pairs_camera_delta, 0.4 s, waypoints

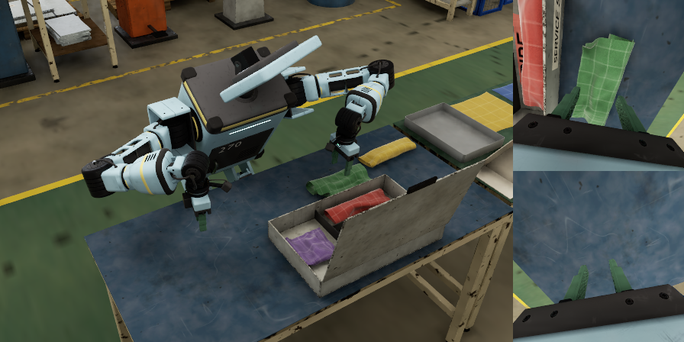R -167 154 1617, 1 80 61, 30 58 -76, 39. L 308 -17 1954, -2 75 66, -50 -57 65, 65. Base. Camera 1272, -1 -80 -61

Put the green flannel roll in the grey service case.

R: position x=+0 y=+0 z=+0 | L: position x=-14 y=-7 z=+35 rotation rx=+0.7 ry=-0.4 rz=+0.5 | base forward=+0 left=+0 turn_left=+0.0
